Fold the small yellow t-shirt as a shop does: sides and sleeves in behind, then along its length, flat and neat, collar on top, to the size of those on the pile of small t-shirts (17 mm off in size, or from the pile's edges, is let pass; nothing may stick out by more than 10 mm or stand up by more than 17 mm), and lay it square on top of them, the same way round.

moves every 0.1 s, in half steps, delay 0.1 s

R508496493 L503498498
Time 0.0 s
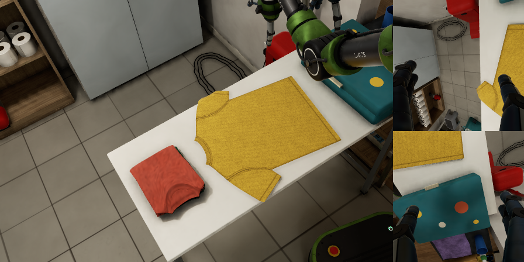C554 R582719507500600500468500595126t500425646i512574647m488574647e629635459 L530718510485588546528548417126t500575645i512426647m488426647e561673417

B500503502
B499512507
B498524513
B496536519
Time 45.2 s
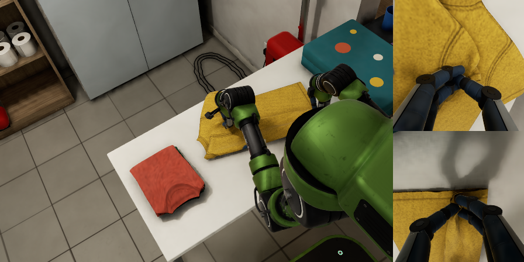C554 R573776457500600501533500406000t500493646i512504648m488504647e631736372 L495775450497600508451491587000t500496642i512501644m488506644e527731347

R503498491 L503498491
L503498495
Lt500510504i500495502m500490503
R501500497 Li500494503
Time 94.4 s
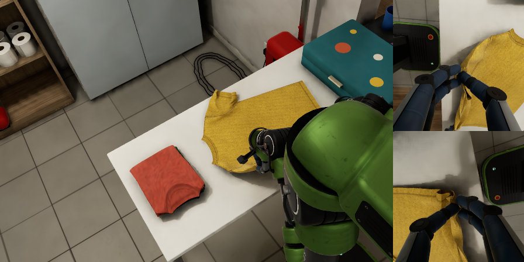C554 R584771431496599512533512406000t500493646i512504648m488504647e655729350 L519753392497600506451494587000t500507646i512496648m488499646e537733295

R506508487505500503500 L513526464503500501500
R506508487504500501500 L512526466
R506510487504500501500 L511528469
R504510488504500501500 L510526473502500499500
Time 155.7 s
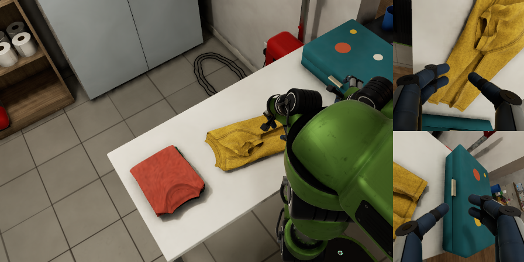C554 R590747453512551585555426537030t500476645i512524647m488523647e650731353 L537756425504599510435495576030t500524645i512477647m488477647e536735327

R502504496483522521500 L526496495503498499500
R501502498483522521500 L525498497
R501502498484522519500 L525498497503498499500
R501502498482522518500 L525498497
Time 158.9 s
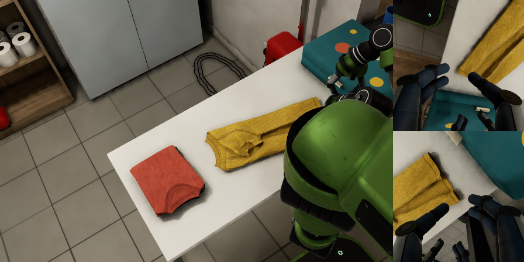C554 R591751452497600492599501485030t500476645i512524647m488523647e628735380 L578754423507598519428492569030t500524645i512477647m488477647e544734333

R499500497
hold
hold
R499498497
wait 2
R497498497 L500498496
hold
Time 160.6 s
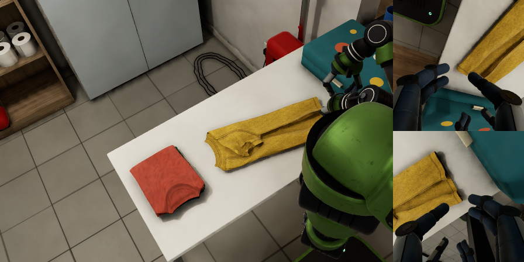C554 R588751454498600490600501493030t500476645i512524647m488523647e632735387 L580754424505598520422491562030t500524645i512477647m488477647e553734332

B495448568
B494445573
B494444575
B494444575
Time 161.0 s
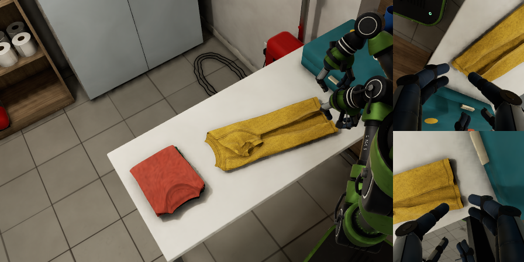C554 R583751461500600490599502514030t500476645i512524647m488523647e639735404 L581754430501598521411491545030t500524645i512477647m488477647e573734334

B494445572
B494449568
B495454561
B495461552
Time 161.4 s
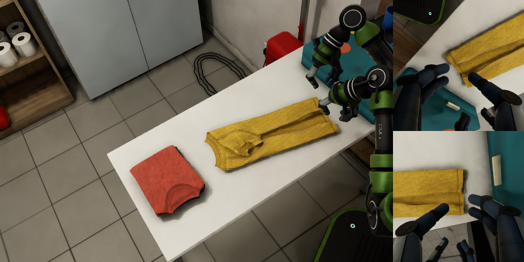C554 R576751467502599490594502535030t500476645i512524647m488523647e643735423 L581754436496598520403491524030t500524645i512477647m488477647e594734341

B496469542
B497478530
B498487517
R500498496
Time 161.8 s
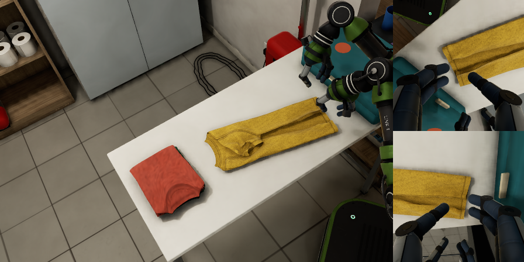C554 R570751469503599490588502547030t500476645i512524647m488523647e643735435 L579754440493598519401491511030t500524645i512477647m488477647e605734347

hold
hold
hold
hold
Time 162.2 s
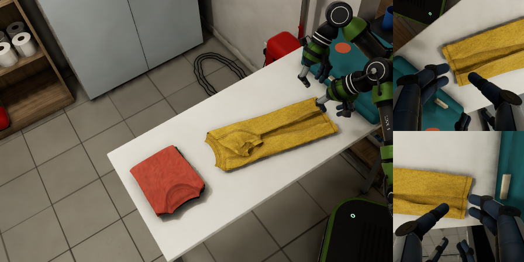C554 R570751469503600491588501548030t500476645i512524647m488523647e643735435 L579754439493598520401491510030t500524645i512477647m488477647e606734347

R503520501 L503520501
R503542498 L502538499497502499500
R504556495502502499500 L500552500495504496500
R504558495504502500500 L500552500494506494500
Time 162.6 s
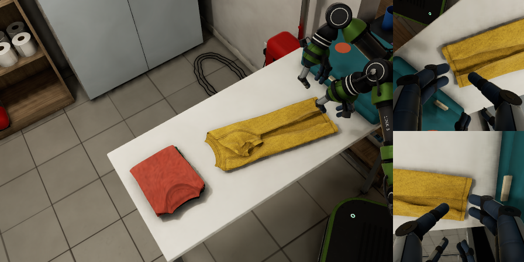C554 R570754469504599490588502548030t500476645i512524647m488523647e645735435 L579757440493598519401491511030t500524645i512477647m488477647e606734347

R504556495504502500500 L500550504492506493500
R505552497504502500500 L500548504490506492500
R505548497503502498500 L500542507489506493500
R505546497505504497500 L501540506489508493500
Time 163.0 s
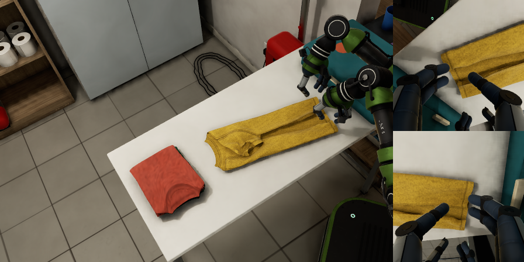C554 R571764469504600492588500547030t500476645i512524647m488523647e648736432 L579766441498599514401496514030t500524645i512477647m488477647e606734347

R505542497 L501538506492508493500
R505538497504502500500 L502534503492506493500
R504534495 L501532502494504494500
R502530496503502501500 L501528502495504496500
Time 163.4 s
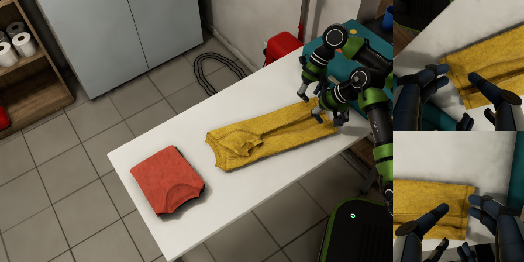C554 R571772469505600494589498546030t500476645i512524647m488523647e651736430 L579773442503600508402501519030t500524645i512477647m488477647e605733350

R501528497 L500526500
R502524499 L502522499
R502520499 L501518497
R501518497 L501516497
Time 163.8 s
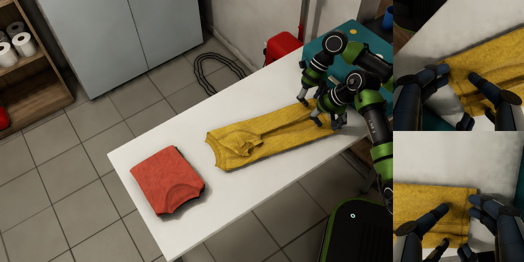C554 R571777469505600495589497545030t500476645i512524647m488523647e652735429 L579777442505600506402503520030t500524645i512477647m488477647e605733350

R501514497 L501514497
R501510497 L501510497
R502508499 L502508499
Ri500499500
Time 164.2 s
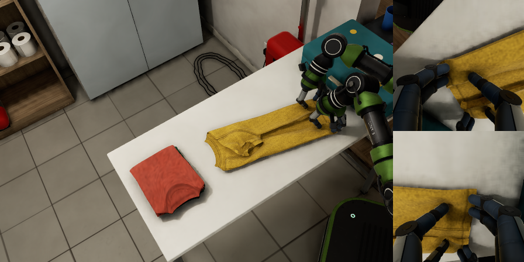C554 R571780469505600495589497545030t500476645i512524647m488523647e653735428 L579780442505600506402503520029t500524645i512478647m488477647e605733350

Li500499500
Lt500501501
Rt500499501i500499500
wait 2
R498502497t500505500i500495500m500495500 L499506498t500495500i500504500m500505500
R497502495 L497504499
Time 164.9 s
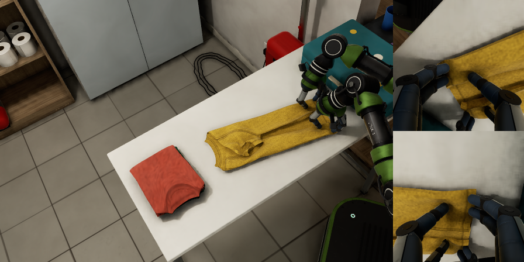C554 R572780469505600496589498545029t500476646i512523647m488523646e653735428 L579780442504600506402503520029t500523645i512477646m488477646e605733350

R495502496t500505500i500495500m500495500 L495504499t500495500m500505500
R495502496t500505500i500495500m500495500 L495504499t500495500i500504500m500505500
R495502496t500505500i500495500m500495500 L495504499t500496500m500505500
R494502494t500505500i500495500m500495500 L495504499t500496500i500504500m500505500
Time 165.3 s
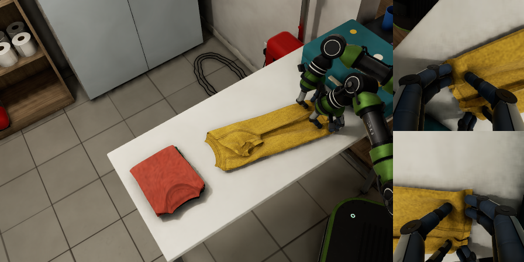C554 R570780468505600496589498545017t500483646i512517647m488517647e652735429 L578780442504600506402503520018t500517645i512481646m488483647e605733350

Rt500505500i500495500m500495500 L495504499t500496500i500504500m500505500
R495502496t500505500i500495500m500495500 L493504500t500496501m500505500
R495502496t500505500i500495500m500495500 L493504500t500496501i500504501m500506500
R494502494t500506500i500495500m500494500 L493504500t500495500m500506500
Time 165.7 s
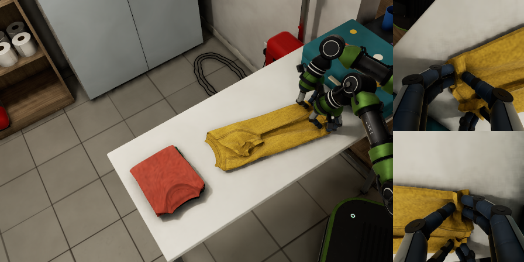C554 R569780468505600496589498545008t500488646i512512647m488513647e652735429 L577780443504600506402503520010t500513646i512485646m488487647e604733351

R494502494t500506500i500494500m500493500 L495504499t500494499i500505500m500506499
Rt500506499i500494499m500493499 L495506499t500494499i500506499m500507499
R498504497t500502499i500493499m500492499 L495506499t500495500i500506500m500507499
R498504497t500503499i500497499m500496498 Lt500495500m500506499
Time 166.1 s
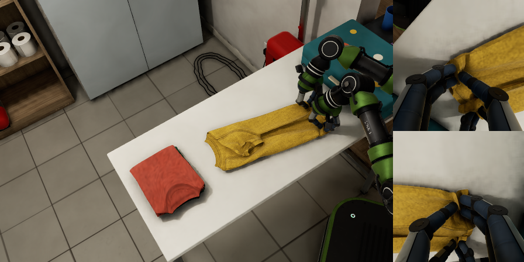C554 R569780467505600496589497545002t500491647i512510648m488510648e652735429 L576780443505600506402503520001t500508645i512488647m488492647e604733351

Rt500514493i500489495m500488494 Lt500500499i500501500m500504499
Rt500525486i500481490m500480489 Lt500488494i500511496m500512495
Rt500532480i500474486m500474486 Lt500477487i500519491m500520490
Rt500530481 Lt500470481i500525487m500526485
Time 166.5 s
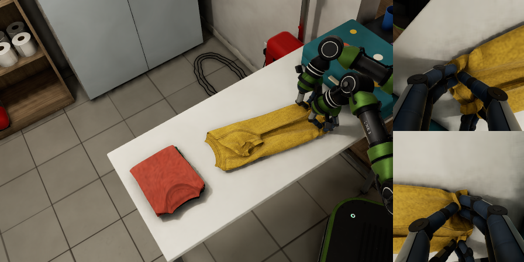C554 R568780467505600496589497545000t500493645i512509647m488508647e652736429 L576780443505600506402503520000t500507645i512490647m488493647e604733351

hold
L501504497i500521489
Lm500526486
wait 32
R496498498 L498500497
R494494497 L493496495
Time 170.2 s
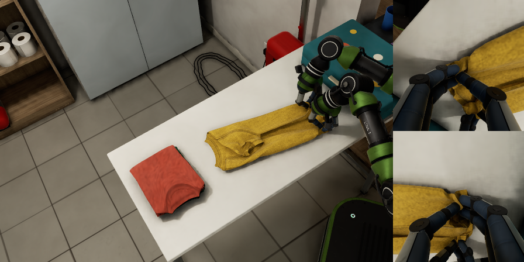C554 R568780467505600496589497545000t500494645i512509647m488508647e651736429 L576780443505600506402503520000t500505644i512493645m488493647e604733351

R488488495 L487488494
R484482493 L484482493t500473482
R479474492t500526483 L481474490
R474468487 L475468489
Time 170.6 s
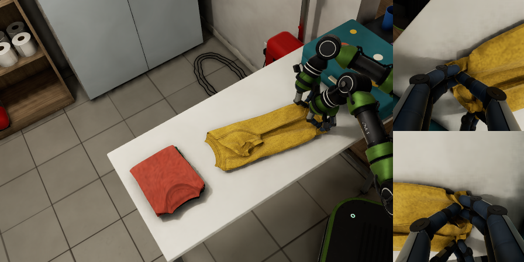C554 R566778467505600495589497545000t500496644i512509647m488506647e650736430 L574778442505600506402503520000t500504644i512493645m488493647e604733351

R469462486 L470462488
R464458486 L464458486
R461456485 L461456485
R461454485 L461456485
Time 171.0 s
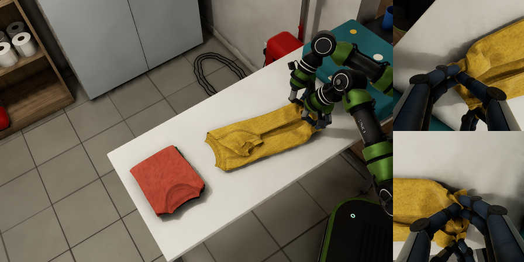C554 R560772465505600496589497545000t500496644i512509647m488506647e647736433 L568772440505600506402503520000t500504644i512493645m488493647e602733351

R461456485 L461456485
R461456485 L461456485
R461456485 L461456485
R461456485 L461458485
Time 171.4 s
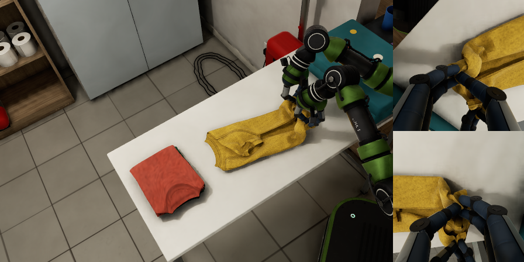C554 R553764463505600496589497545000t500496644i512509647m488506647e640735436 L561764438505600506402503520000t500504644i512493645m488493647e601732352

R461456485 L461458485
R461458485 L461458485
R461458485 L461458485
R461460485 L461458485
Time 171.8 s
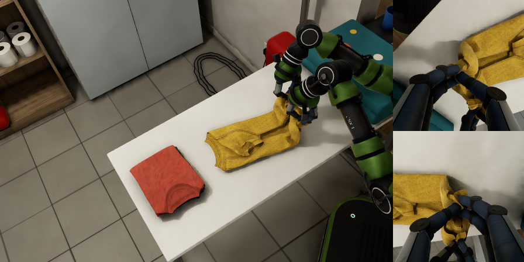C554 R547757460505600496589497545000t500496644i512509647m488506647e633734438 L554757436505600506402503520000t500504644i512493645m488493647e598732354

R460460484 L461460485
R461460485 L463460484
R461460485 L463460484
R463460484 L461460485
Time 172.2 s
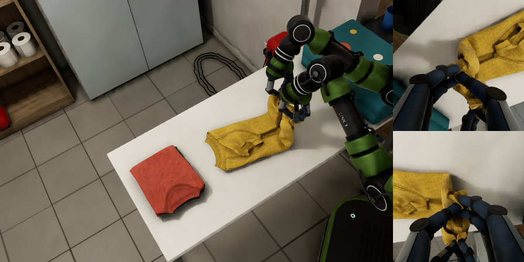C554 R540750458505600496589497545000t500496644i512509647m488506647e626732440 L548750434505600506402503520000t500504644i512493645m488493647e595731356

R461460485 L461462485
R461460485 L461462485
R461462485 L461462485
R463464484 L463464484
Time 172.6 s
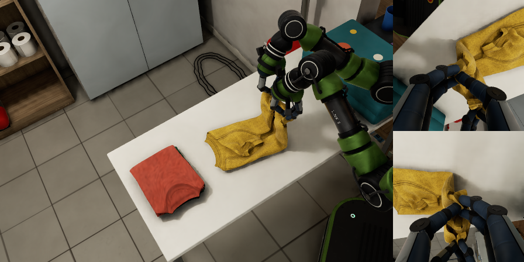C554 R533744456505600496589497545000t500496644i512509647m488506647e618730442 L541744432505600506402503520000t500504644i512493645m488493647e592730358

R469468486 L470468488
R475476489 L475476489
R487486494 L487486494
hold
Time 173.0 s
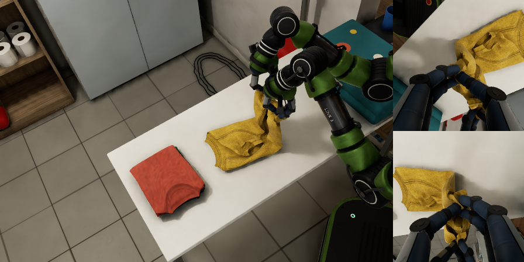C554 R527739454505600495589497545000t500496644i512509647m488506647e612727443 L535739430505600506402503520000t500504644i512493645m488493647e589728360

hold
hold
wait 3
R496502498 L495502496
R490508494 L490508494
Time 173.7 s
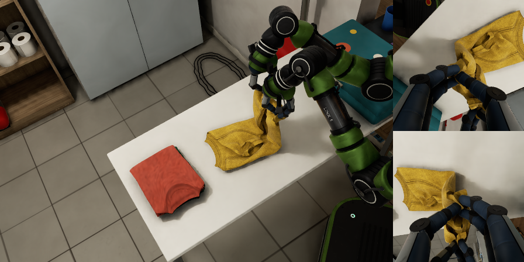C554 R527739454505600495589497545000t500496644i512509647m488506647e611727443 L535739430505600506402503520000t500504644i512493645m488493647e588728360

R482516492 L478518490
R476524491 L470524488
R473528490 L461526485
R472528488 L458528483
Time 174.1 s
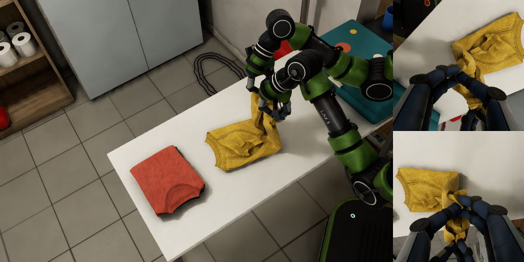C554 R524741453505600495589497545000t500496644i512509647m488506647e610726443 L532741429505600506402503520000t500504644i512493645m488493647e587728359

R472528488 L458528483
R472528488 L458528483
R472528488 L458528483
R471528489 L458528483
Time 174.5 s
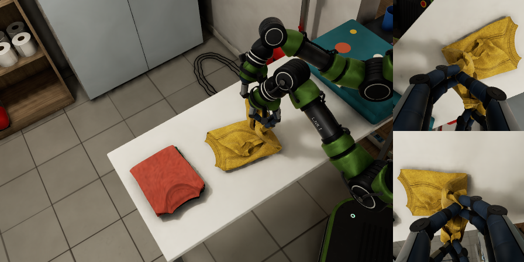C554 R519746452506600495589497545000t500496644i512509647m488506647e608726442 L524746426505600506402504520000t500504644i512493645m488493647e586728358

R472528491 L461528485
R473528490500500500500 L464528486
R473528490 L470528488
R472528488 L470528488
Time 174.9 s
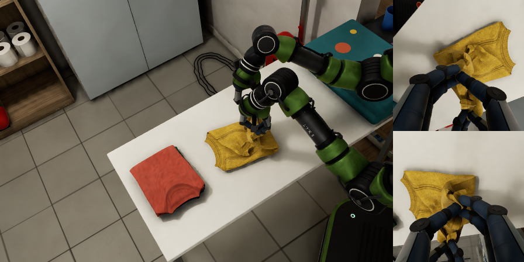C554 R514752450506600495589497545000t500496644i512509647m488506647e606724442 L517751424505600506402504520000t500504644i512493645m488493647e584728357

R472528488 L471528489
R472528488 L471528489
R472528491 L471528489
R472528491 L472528488
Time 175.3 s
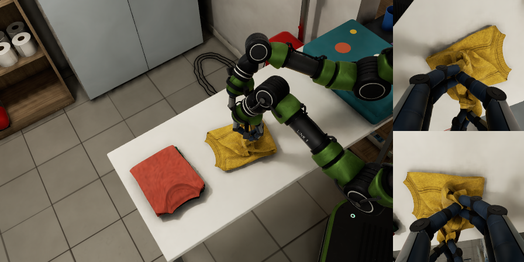C554 R509757448506600495589497545000t500496644i512509647m488506647e603723441 L511757422505600506402504520000t500504644i512493645m488493647e582728356

R472528491 L472528488
R472528488 L471528487
R472528488 L472528488
R472528488 L471528489
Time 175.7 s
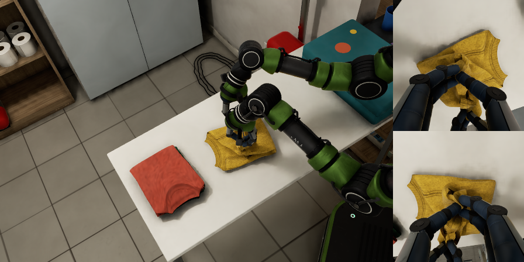C554 R504762447506600495589497545000t500496644i512509647m488506647e600721441 L506762421505600506402504520000t500504644i512493645m488493647e581728355

R473528490 L472530488
R472526491 L472528488
R473526490 L475526489
R478524490 L475524489
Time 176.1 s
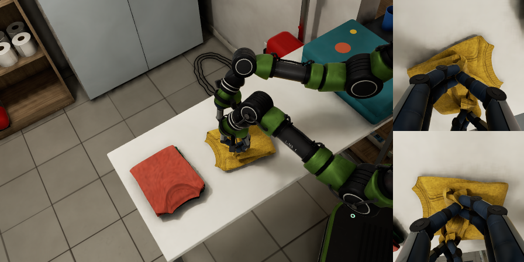C554 R498767445506600495589497545000t500496644i512509647m488506647e596719441 L501767419505600506402504520000t500504644i512493645m488493647e579727355

R479520492 L479520492
R483518494 L482518492
R485514495 L484514493
R488512495 L487512494
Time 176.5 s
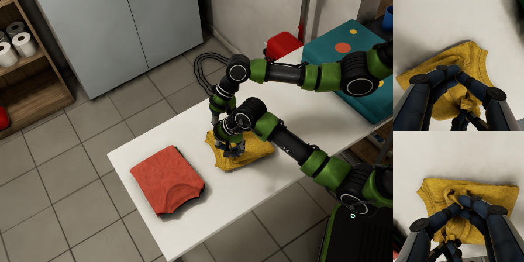C554 R494771444506600495589497545000t500496644i512509647m488506647e592716440 L497771417505600506402504520000t500504644i512493645m488493647e577727355

R493508495 L491508496
R495506496 L494506497
hold
R500500500
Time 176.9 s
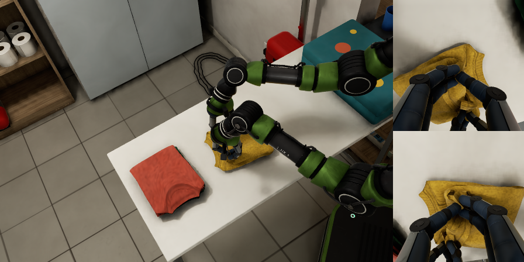C554 R492773443506600495589497545000t500496644i512509647m488506647e591715440 L495773417505600506402503520000t500504644i512493645m488493647e576726355

L502500499
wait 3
R499498498t500522486i500479488m500480488 L501498497t500477485i500517491m500522488
R496498498t500506495i500493495m500494495 L498498497t500493495i500504497m500507495
R495498496t500487501i500509499m500511499 L495498496t500513501i500488501m500489499
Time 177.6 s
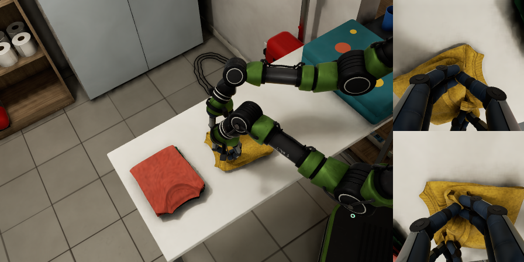C554 R492773443506600495589497545000t500496644i512509647m488506647e590714440 L494773417505600506402503520000t500504644i512493645m488493647e576726355

R495498496t500479502i500514500m500517500 L494498497t500520501i500483501m500483499
R495498496t500478503i500516500m500519501 L496496498t500522502i500482502m500481500
R496496498t500488502i500509501m500511501 L496494498t500512501i500490501m500489501
R495494499t500497500m500504500 L496494498t500504500i500497500m500496500
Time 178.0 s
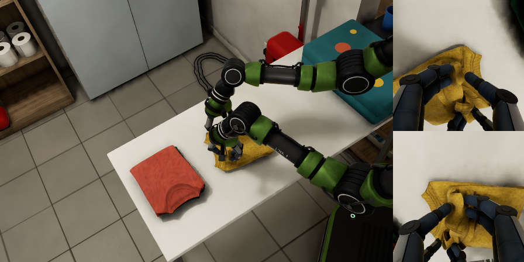C554 R491773443506600495589497545026t500478645i512521646m488520646e589714440 L493773416505600506402503520025t500522645i512479646m488480646e575726355

R494494497 L495494496
R494492497t500501500 L495494496t500499500
R495492496 L495492496
R495492496 L495492496
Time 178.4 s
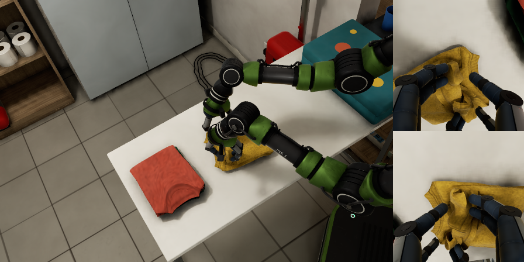C554 R489773443506600495589497545033t500475645i512525647m488524646e588712440 L492772416505600506402503520033t500526645i512476646m488476646e575726355

R495490496 L496490498
R496482498 L496482498
R497474499 L496472498
R497468499 L496468498
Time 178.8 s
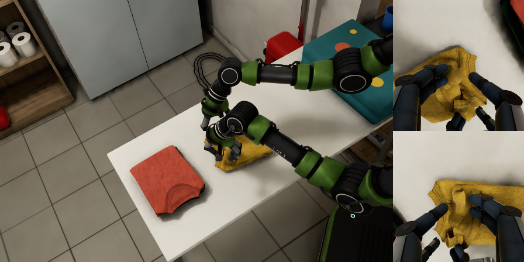C554 R488771442506600495589497545033t500475646i512525647m488524646e587712440 L491771415505600506402503520032t500525645i512476646m488476646e574725355

R497466499 L498466497
R497466499 L501468497
R499468498 L501468497
R500470500 L501470497
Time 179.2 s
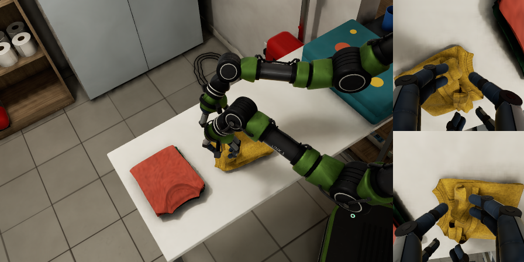C554 R487766442505600496589497545032t500475646i512525647m488524646e586711440 L490765415505600506402503520032t500525645i512476646m488476646e573725356

R500472500 L501472497
R500474500 L502476496
R503478501 L503478498
R502484499
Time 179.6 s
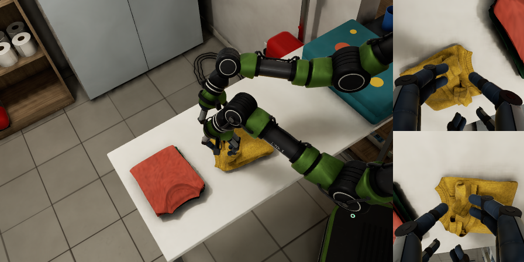C554 R487761442505600495589497545032t500475646i512525647m488524646e585710440 L490761414505600506402503520032t500525645i512476646m488476646e572724356

L502492499
hold
hold
hold
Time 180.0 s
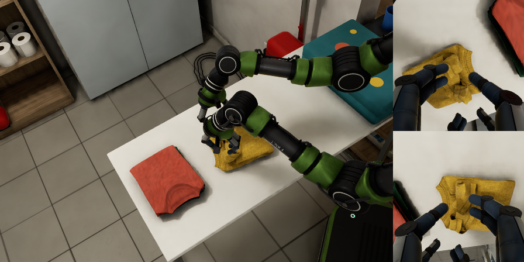C554 R487759442505600495589497545032t500475646i512525647m488524646e585710440 L490759414505600506402503520032t500525645i512476646m488476646e572724356

R508492502499500503500 L510492501499496503500
R516488504498500504500 L518486503501492506500
R528484509497500506500 L534484506501490509500
R538482513497498506500 L547484510501490509500
R549484516497498506500 L559484514501490509500
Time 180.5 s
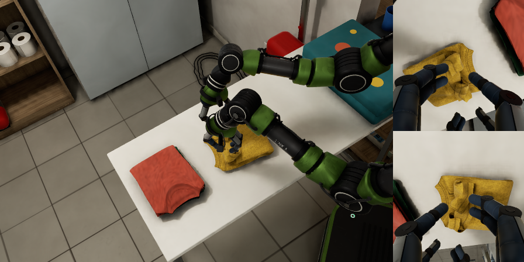C554 R489758443503600494589499545032t500475646i512525647m488524646e588712441 L493758415502600506401501517032t500525645i512476646m488476646e574725356

R554484517497498506500 L566484517501488506500
R557486518497500506500 L570488517501488506500
R558488520497500506500 L570490517500488507500
R555492519497500506500 L566492517501490509500
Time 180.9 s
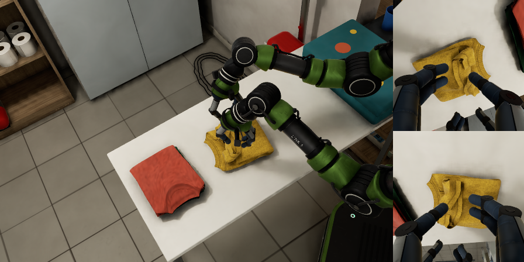C554 R497755446499600493589504546032t500475646i512525647m488524646e596719441 L503755417497600507401496510032t500525645i512476646m488476646e581728354

R551494516496498505500 L560494516501490509500
R546496515496500505500 L553496515501490506500
R540498514496500505500 L548500514500490507500
R537502511497500506500 L544500512500490507500
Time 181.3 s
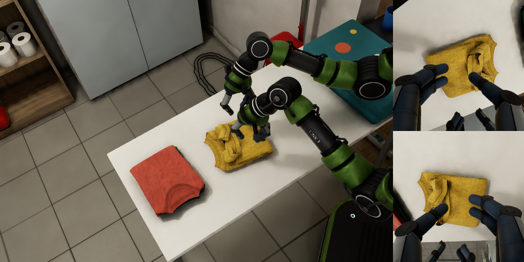C554 R506754449495599490588508546032t500475646i512525647m488524646e605724442 L513754420491599507401491504032t500525645i512476646m488476646e588730353

R537502511497500506500 L541502511500490507500
R536502509497498506500 L540504509499492505500
R536504509497498506500 L538504510499492505500
R533506509 L537506508500492507500
